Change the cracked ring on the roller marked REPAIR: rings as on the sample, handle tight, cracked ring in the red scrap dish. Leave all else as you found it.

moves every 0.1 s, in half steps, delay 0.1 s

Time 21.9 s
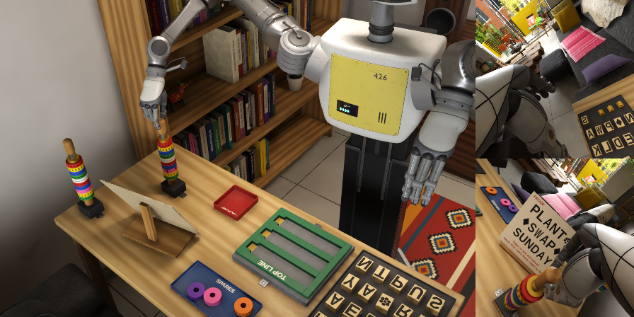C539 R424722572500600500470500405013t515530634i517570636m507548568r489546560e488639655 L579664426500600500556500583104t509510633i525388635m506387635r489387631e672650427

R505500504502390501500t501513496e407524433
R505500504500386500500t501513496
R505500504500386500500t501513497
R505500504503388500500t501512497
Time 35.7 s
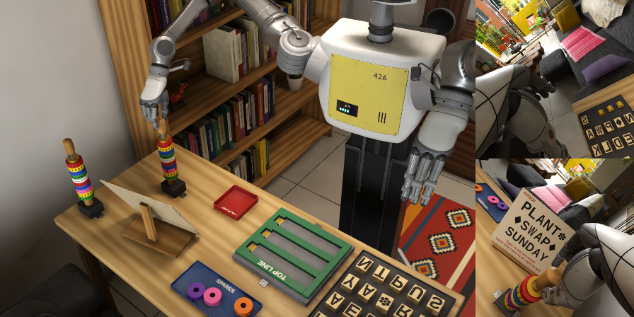C539 R424721573500600500459500409022t514524634i517578636m507547580r489544571e490638656 L579664426500600500556500583104t509510633i525388635m506387635r489387631e672650427

R504500501500496500500i500494500
R503500503500496500500t501504500i500494500
R503500503500496500500t501504500i500495500
R504500501500494500500t500499500i500498499
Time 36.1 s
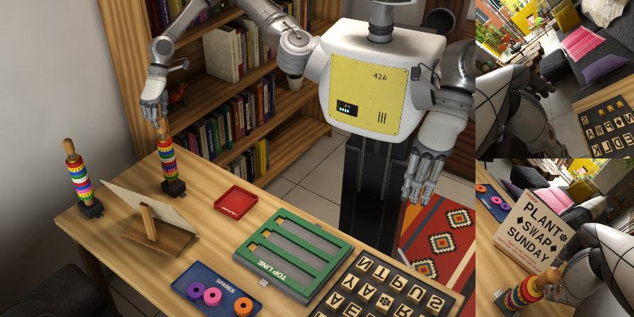C539 R424721573500600500462500408014t515529634i517572636m507547580r489544571e489638656 L579664426500600500556500583104t509510633i525388635m506387635r489387631e672650427

R504500501500480500500t500505499i500492498m500500499
R503502503500462500500t501512497i502486496m500500497r500500497
R503502503500434500500t501514496i502484495m500500496
R504500501502406501500t501512497i502486496r500500497e421532452
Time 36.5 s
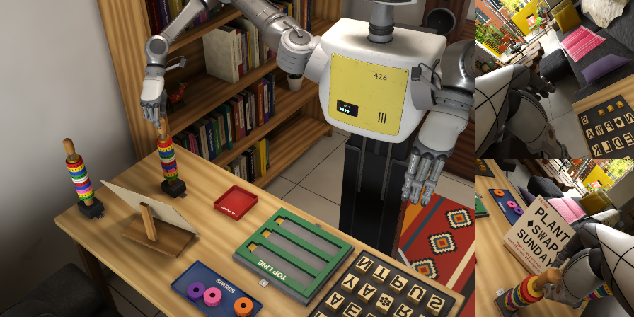C539 R424721573500600500476500403013t515530634i516571636m507547579r489544570e487641656 L579664426500600500556500583104t509510633i525388635m506387635r489387631e672650427

R504500501500392500500t501513497i502485496m500500497r500500497
R503500503500392500500t501515496i503484495m500500497r500500497
R504500501500390500500t501516496i503483495m500500497r500500497
R504500501503390500500t500515496m500500497r500501497
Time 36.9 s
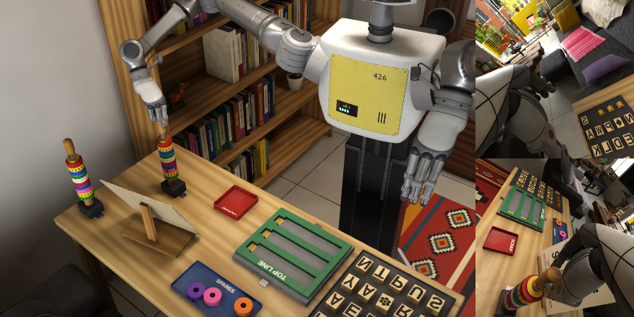C539 R424721573499600499558500418012t515531634i517571635m507547574r489544565e474645647 L579664426500600500556500583104t509510633i525388635m506387635r489387631e672650427

R504500501503390500500t501515496m500500497r500501497
R504500501503390500500t501515496m500500497r500501497
R504500501503390500500t501515496m500500497r500501498
R504500501503392500500t501516496m500501497e449494407
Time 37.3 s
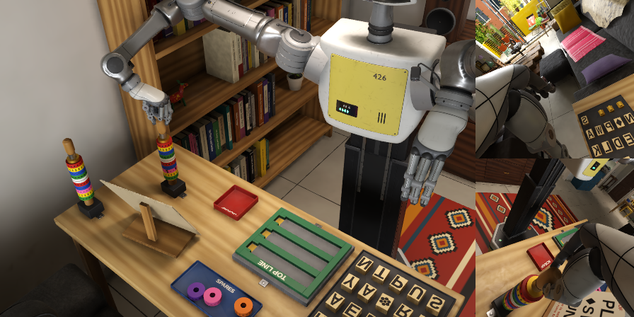C539 R424721573500600499599500487012t515530634i517570635m507547570r489545561e461643631 L579664426500600500556500583104t509510633i525388635m506387635r489387631e672650427

R506500499504390501500t501516496r500501499
R506500499503390503500t501516496m500501499
R506500502502390501500t501516495
R506500502502390501500t501516495
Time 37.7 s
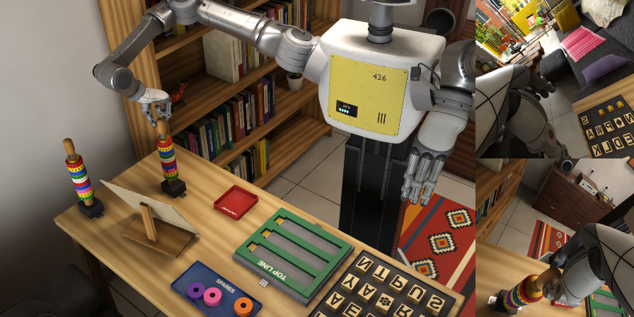C539 R424721573500600499578501563013t515530634i517570635m507548568r489546560e455642620 L579664426501600500556500583104t509510633i525388635m506387635r489387631e672650427

R504500501503390503500t501517495
R506500499502390501500t501517495
R506500499502390501500t501517495
R504500501502390501500t501517495
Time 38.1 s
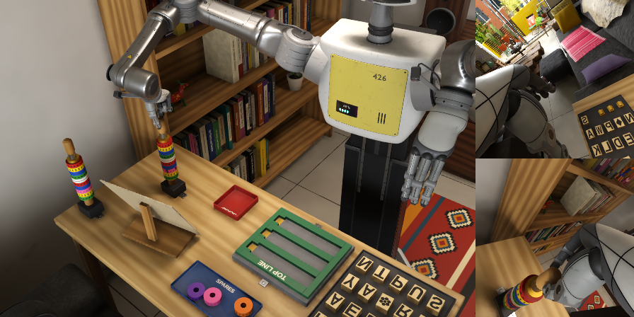C539 R424721573501600499507501600013t515530634i518569635m507548568r489546560e456641621 L579664426501600500556500583104t509510633i525388635m506387635r489387631e672650427

R507500501500390503500t501517495
R507500501499390502500t501516496
R506500502499390502500t501516496e541518564
R506500502499390502500t501516496
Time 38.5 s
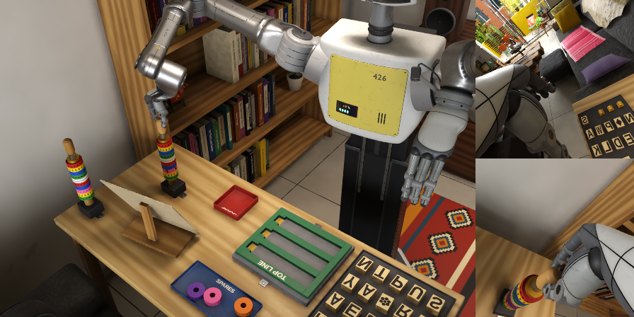C539 R424721573501600500432500573013t515530634i518569635m507548568r489546560e463642633 L579664426500600500556500583104t509510633i525388635m506387635r489387631e672650427

R506500502499390502500t501517495e562534576
R506500502499394502500t501517495
R506500502497414500500t501517495
R505498504496440502500t501516496e531510525
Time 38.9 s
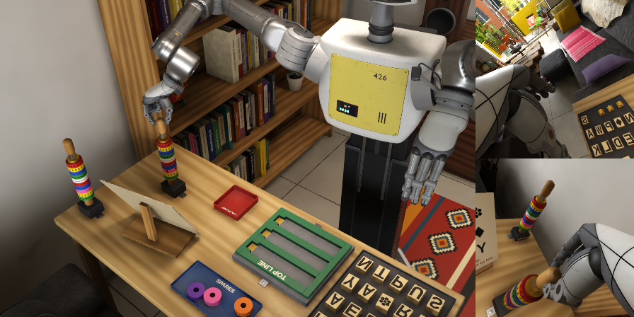C539 R424721572501600501401501512013t515530634i517570635m507548568r489546560e479649652 L579664426500600500556500583104t509510633i525388635m506387635r489387631e672650427

R505498504496468502500t501516496
Rt501516496
Rt501516496
Rt501516496
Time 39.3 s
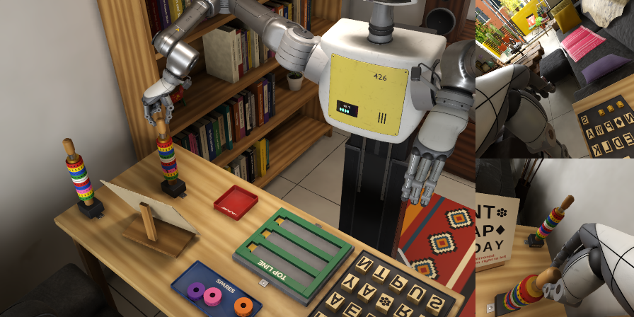C539 R424721572500600500401500483013t515530634i518570635m507548568r489546560e486652657 L579664426500600500556500583104t509510633i525388635m506387635r489387631e672650427

R504500501500500500500t501516495
Rt501516495
Rt501516495
Rt501516496
Rt501514497i501486496
R505500504499502502500t500506499i500494499
R505500504499506502500t500500499i501500500
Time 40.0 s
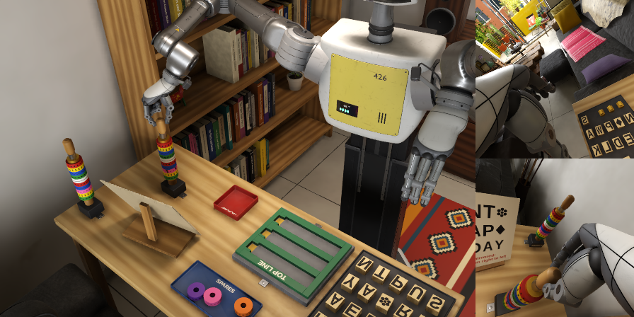C539 R424721572500600501401501483013t515530634i517570635m507548568r489546560e486651657 L579664426500600500556500583104t509510633i525388635m506387635r489387631e672650427

R505500504498538499500t500499500i501500500
R505500504498578499500i500501500e419472432
R503500500500600500500t500499500
R503500497500608503500t500498500i500501500
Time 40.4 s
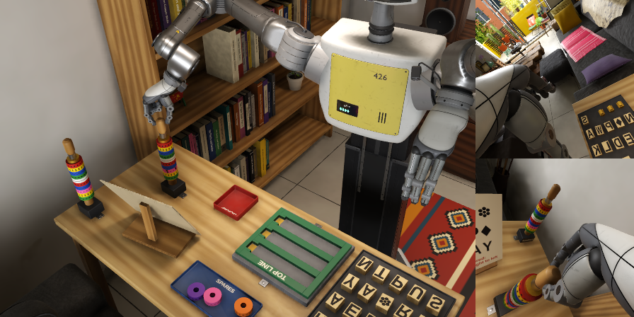C539 R424721573501600500401501512016t515529634i518573636m507548568r489546560e480650653 L579663427500600500556500583104t509510633i525388635m506387635r489387631e672650427

R504500498502612501500t499495500i500505500m500499503r500499502
R504500501502614501500i499505500m500499506r500499506
R504500501503612500500m500500506r500499506
R504500501501612498500t500499500m500500507r500499506
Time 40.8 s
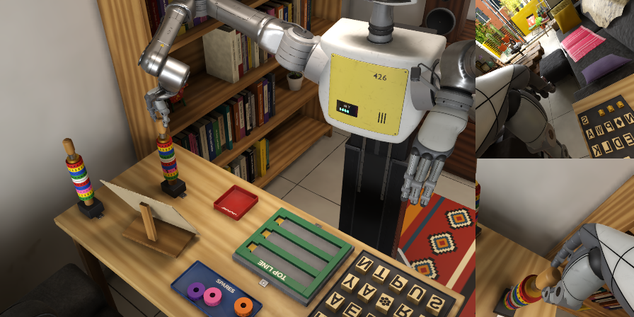C539 R424721573500600499441501581022t514524634i517576636m507547571r489545563e463642633 L579664426500600500556500583104t509510633i525388635m506387635r489387631e672650427

R504500501500612500500m500500506r500499505
R504502501500612500500m500499505r500499504e464496427
R504502501500612500500m500500502
R504498501500612500500m500500501
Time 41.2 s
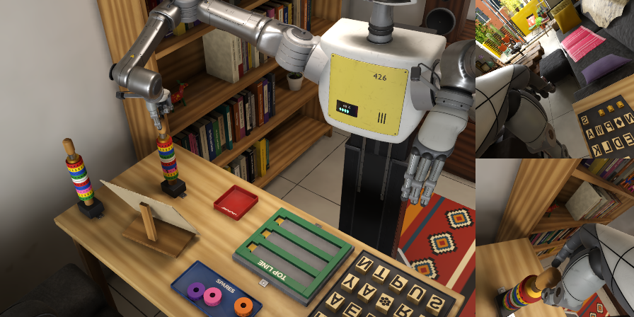C539 R424721573500600500520500598023t514523634i517578636m507547579r489544570e456641621 L579664426500600500556500583104t509510633i525388635m506387635r489387631e672650427

R506500502500612500500
R504502501500612500500
R504502501499612502500
R503500503499612502500
